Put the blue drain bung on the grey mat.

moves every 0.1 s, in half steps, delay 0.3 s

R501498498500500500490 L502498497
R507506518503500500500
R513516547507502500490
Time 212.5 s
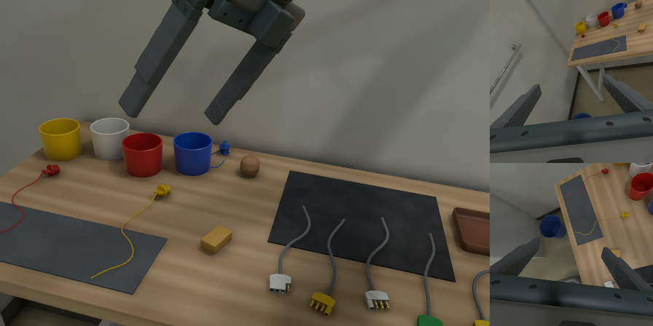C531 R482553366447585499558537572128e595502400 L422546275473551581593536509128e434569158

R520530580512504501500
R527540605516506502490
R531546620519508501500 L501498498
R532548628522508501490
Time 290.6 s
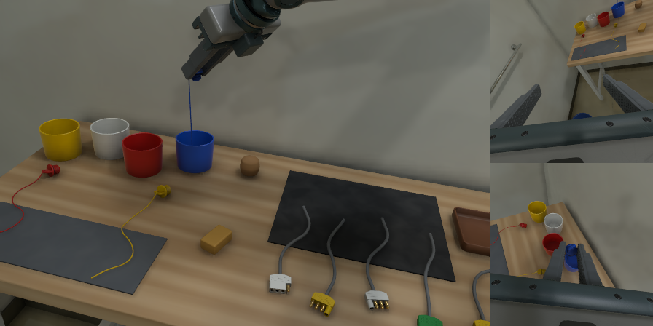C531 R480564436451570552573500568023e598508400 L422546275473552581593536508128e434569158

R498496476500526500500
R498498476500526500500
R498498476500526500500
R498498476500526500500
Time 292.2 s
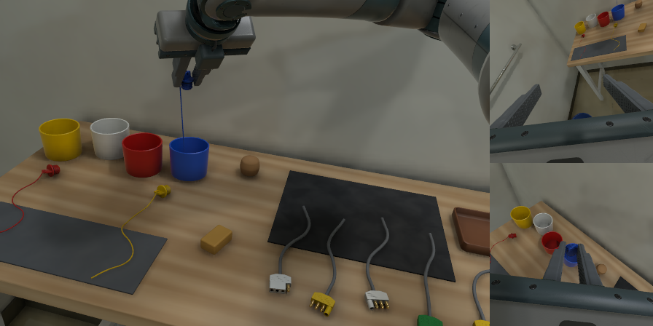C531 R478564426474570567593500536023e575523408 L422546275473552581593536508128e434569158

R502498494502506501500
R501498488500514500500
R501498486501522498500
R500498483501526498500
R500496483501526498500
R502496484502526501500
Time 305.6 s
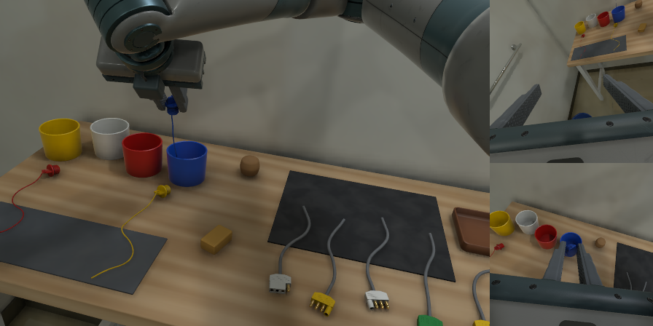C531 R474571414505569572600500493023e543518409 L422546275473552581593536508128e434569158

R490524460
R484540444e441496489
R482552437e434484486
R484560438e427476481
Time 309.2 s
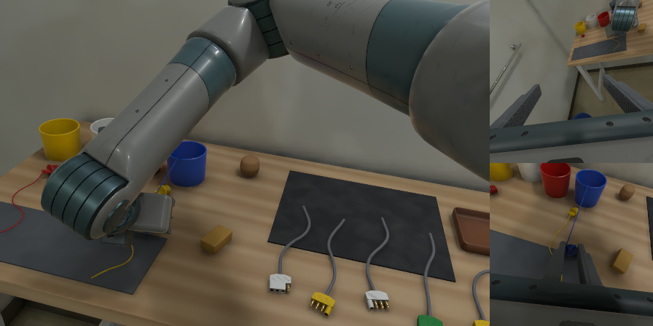C531 R466614391505569572600500493023e512529400 L422546274473552581593536508128e434569158

hold
hold
hold
hold
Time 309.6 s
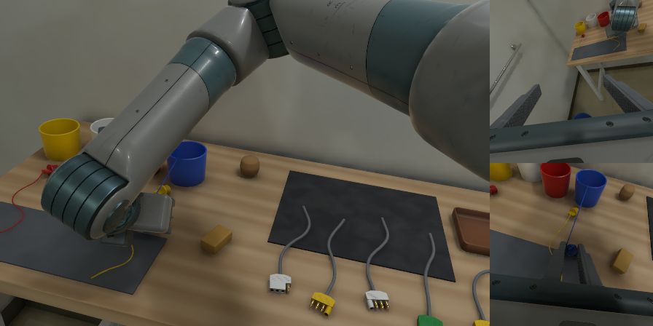C531 R466614391505569572600500493023e512529400 L422546274473552581593536508128e434569158

hold
hold
hold
hold
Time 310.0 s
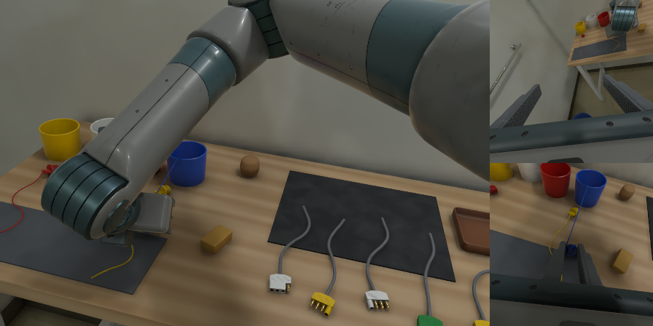C531 R466614391505569572600500493023e512529400 L422546274473552581593536508128e434569158

hold
hold
hold
hold
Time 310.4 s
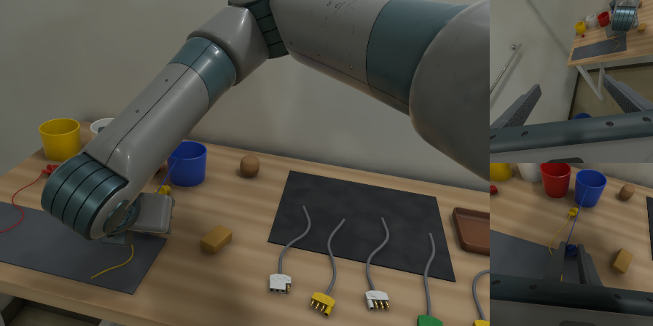C531 R466614391505569572600500493023e512529400 L422546274473552581593536508128e434569158

hold
hold
hold
hold
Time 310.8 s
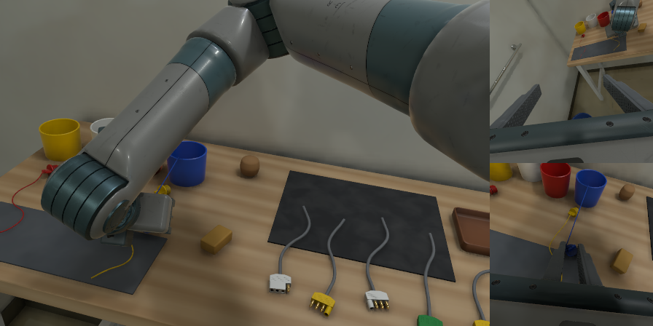C531 R466614391505569572600500493023e512529400 L422546274473552581593536508128e434569158

hold
hold
hold
hold
hold
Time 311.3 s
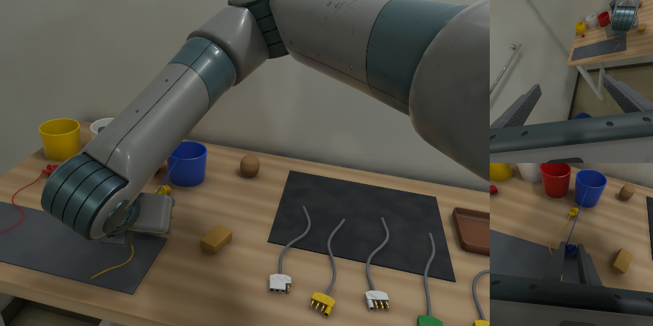C531 R466614391505569572600500493023e512529400 L422546274473552581593536508128e434569158

hold
hold
hold
hold
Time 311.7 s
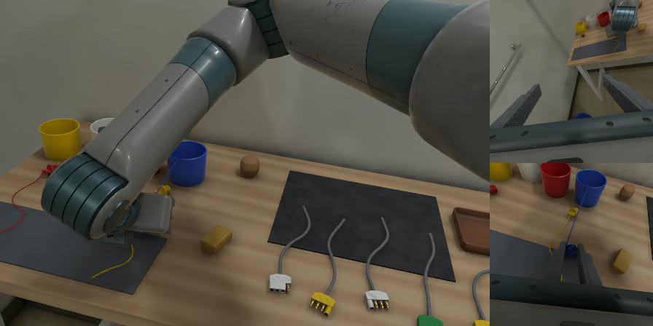C531 R466614391505569572600500493023e512529400 L422546274473552581593536508128e434569158

hold
hold
hold
hold
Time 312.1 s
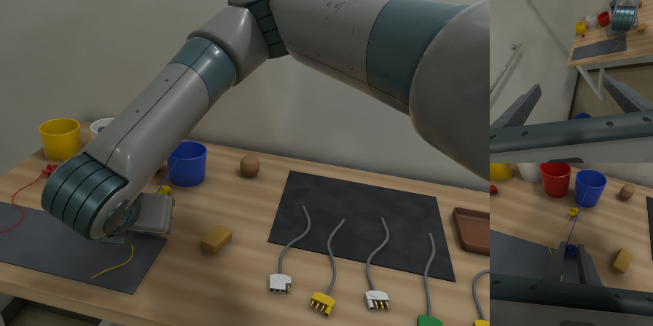C531 R466614391505569572600500493023e512529400 L422546274473552581593536508128e434569158

hold
hold
hold
hold
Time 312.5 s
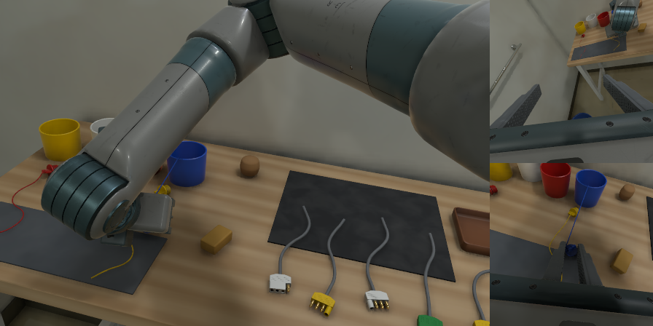C531 R466614391505569572600500493023e512529400 L422546274473552581593536508128e434569158

hold
hold
hold
hold
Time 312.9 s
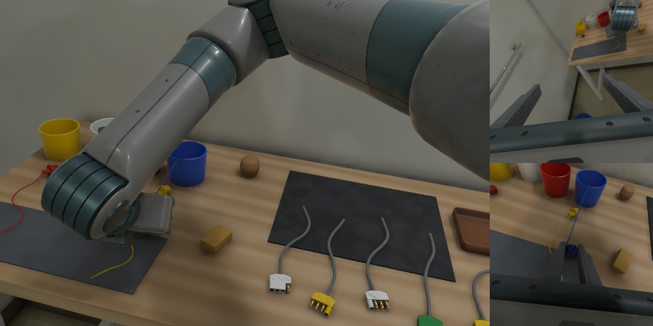C531 R466614391505569572600500493023e512529400 L422546274473552581593536508128e434569158

hold
R501500498
R501504498
R502508497
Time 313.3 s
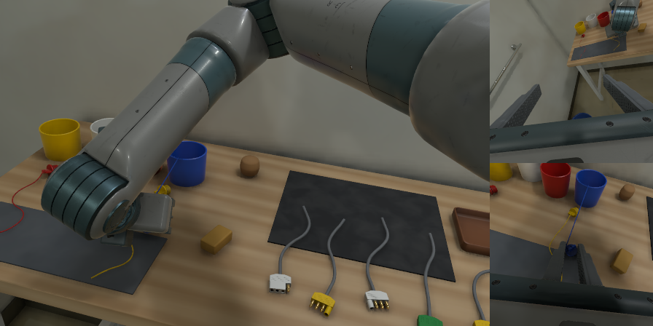C531 R466614391505569572600500493023e512529400 L422546274473552581593536508128e434569158

R501508496
R501506496
R500504497
R501502498
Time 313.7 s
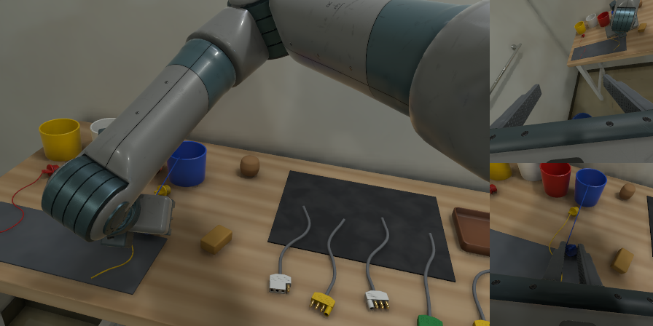C531 R466614391505569572600500493023e511529400 L422546274473552581593536508128e434569158

hold
hold
hold
hold
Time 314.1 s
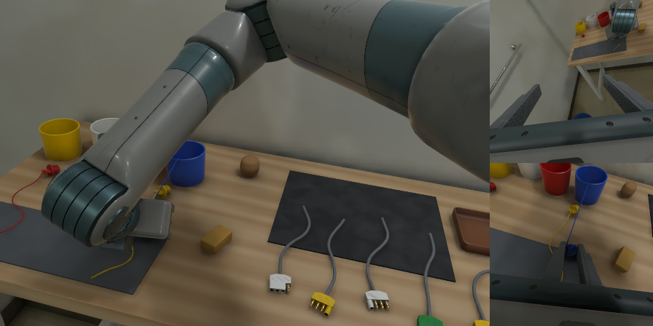C531 R466616390505569572600500493023e511530400 L422546274473552581593536508128e434569158

hold
hold
R501498498500500500509
hold
R501498498500500500509
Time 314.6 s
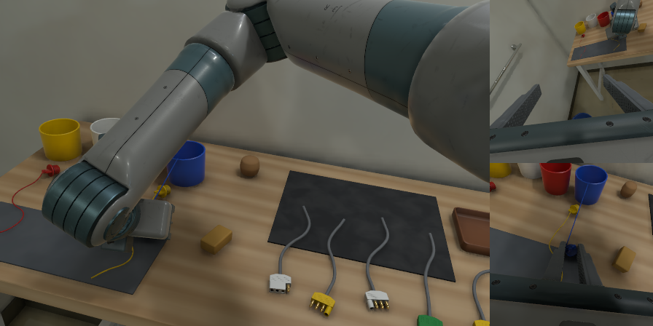C531 R466616390505569572600500493023e511530400 L422546274473552581593536508128e434569158

R501498498500500500509
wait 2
R501498498500500500514
R501498498500500500507
R501498498500500500497
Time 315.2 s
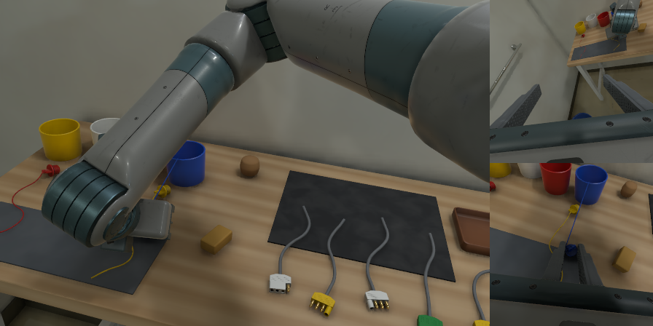C531 R466616390505570572600500493024e511530400 L422546274473552581593536508128e434569158

hold
hold
R502498497502500501497
hold
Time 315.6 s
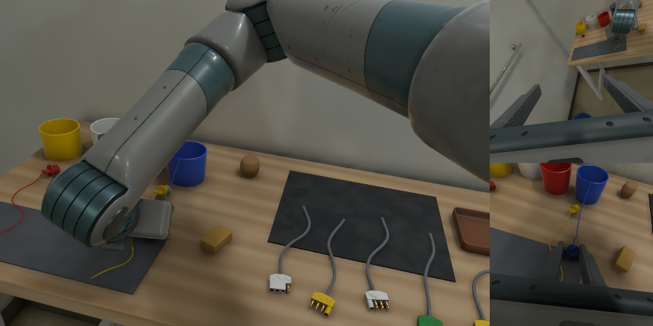C531 R466616390506570572600500493035e511530400 L422546274473552581593536508128e434569158

R501498498500500500497
hold
hold
hold
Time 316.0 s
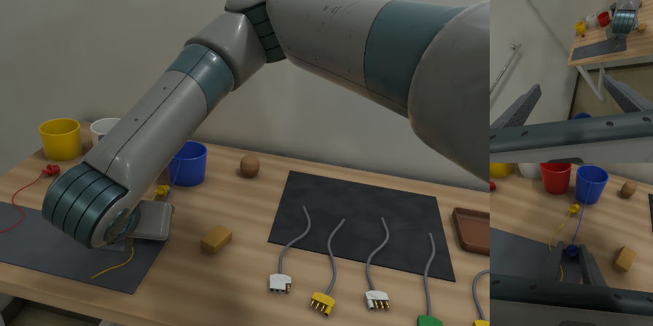C531 R466616390505569572600500493029e511530400 L422546274473552581593536508128e434569158

hold
hold
hold
hold
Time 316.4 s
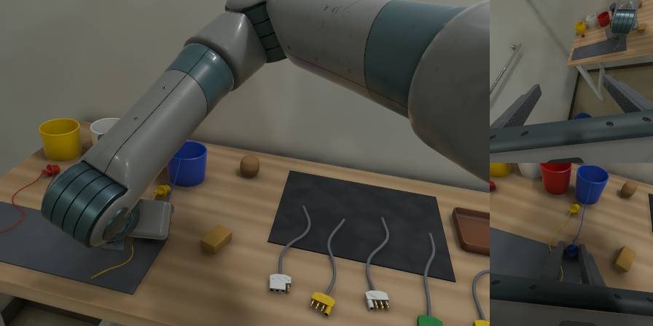C531 R466616390506570572600500493029e511530400 L422546274473552581593536508128e434569158

hold
hold
hold
hold
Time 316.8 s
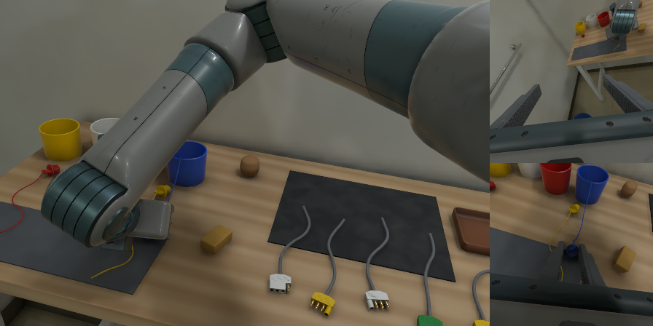C531 R466616390506570572600500493029e511530400 L422546274473552581593536508128e434569158

hold
R504498498500500500497
hold
R504498498502500501497
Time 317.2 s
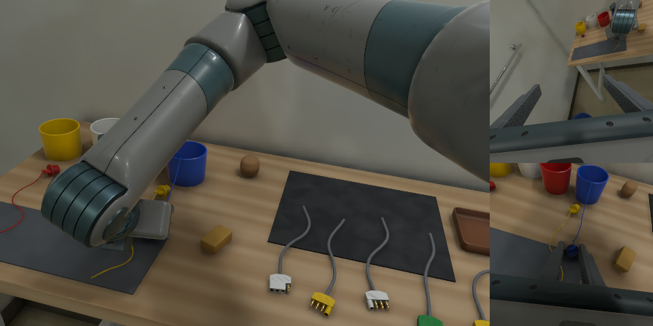C531 R466616390506570572600500493029e511530400 L422546274473552581593536508128e434569158

hold
R501498498500500500497
hold
hold
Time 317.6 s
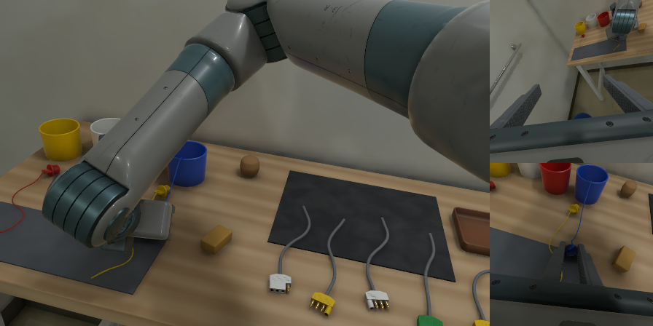C531 R466616390505569572600500493024e511530400 L422546274473552581593536508128e434569158

hold
hold
hold
hold
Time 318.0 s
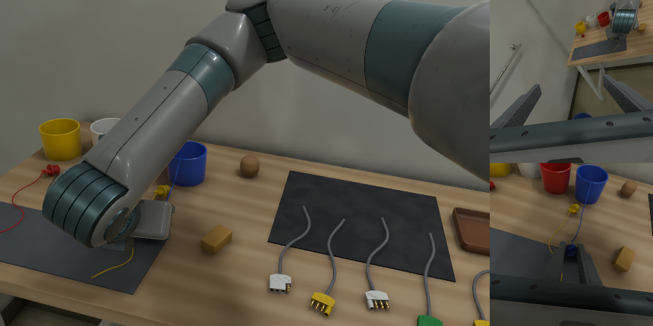C531 R466616390506570572600500493024e511530400 L422546274473552581593536508128e434569158

R502494497
R502492494
R500492490
R498496489
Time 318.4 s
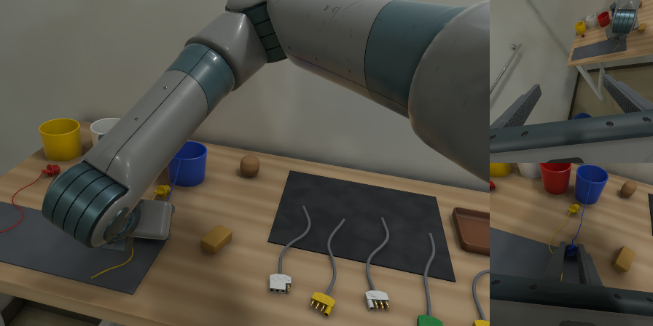C531 R466616390506570572600500493024e511530400 L422546274473552581593536508128e434569158

R497500490
R499502492
hold
R501500496
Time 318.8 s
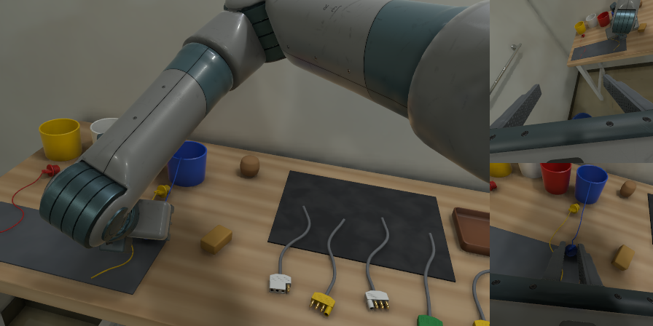C531 R466615389505570572600500493024e510530400 L422546274473552581593536509128e434569158

hold
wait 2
R501498498500500500526
hold
hold
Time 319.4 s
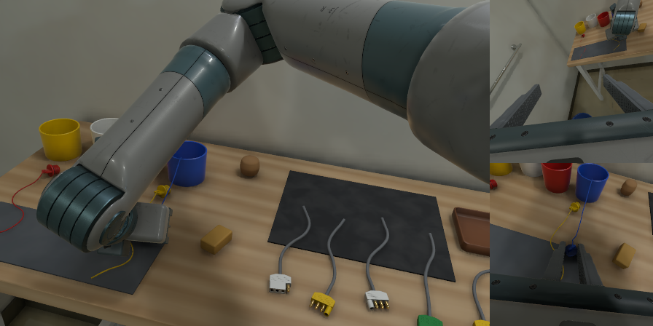C531 R466616388506570572600500493024e509530399 L422546274473552581593536508128e434569158

hold
R502494497
R502474491
R501450481502498501500
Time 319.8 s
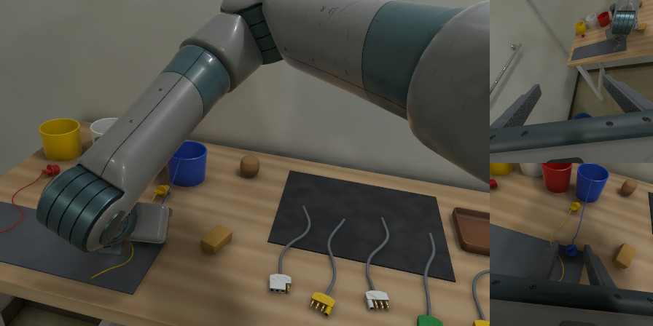C531 R466616388506570572600500493050e509530399 L422546274473552581593536508128e434569158

R498420469502492501500e493458500
R497400460502484501539e488430493
R495392459500472500500e498420496
R494394461501464498540e509424502
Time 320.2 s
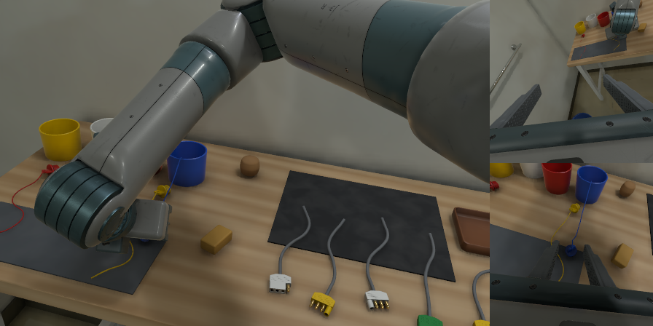C531 R466613387505570572600500493050e509529399 L422546275473552581593536508128e434569158

R495400464501460498539
R495408466501462498500
R496434475500472500500
hold
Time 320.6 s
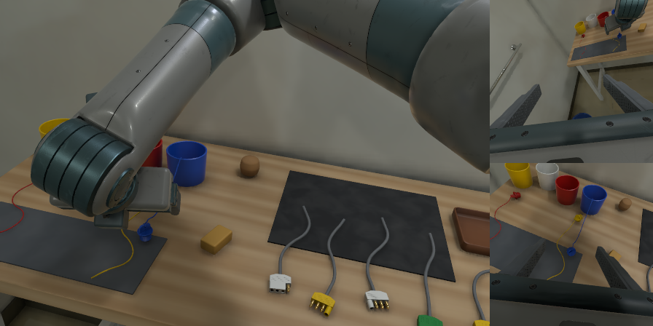C531 R465597381495569572600500506105e509518399 L422546274473552581593536508128e434569158

hold
hold
hold
hold
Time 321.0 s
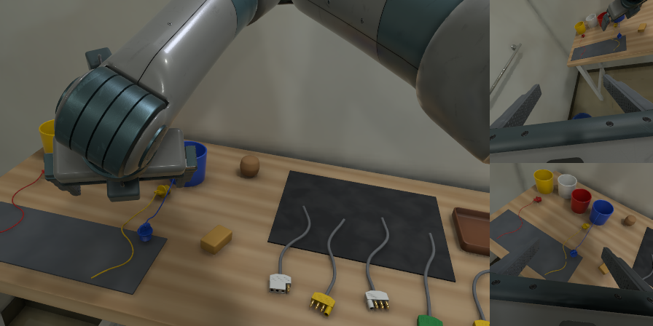C531 R464585377483569570597500524128e513511400 L422546274473552581593536508128e434569158

hold
hold
hold
hold
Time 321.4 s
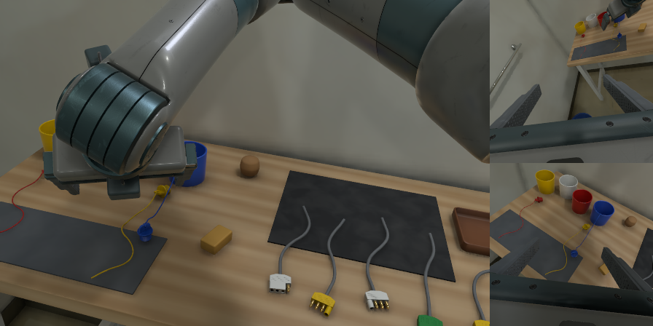C531 R463585377482569570597500524128e513511400 L422546274473552581593536508128e434569158

hold
hold
hold
hold
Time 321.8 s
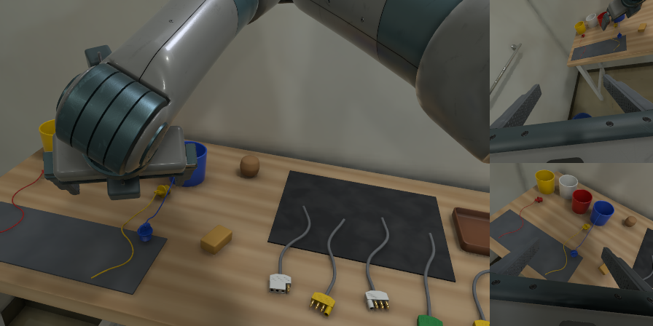C531 R463585377483569570597500524128e513511400 L422546274473552581593536508128e434569158

done
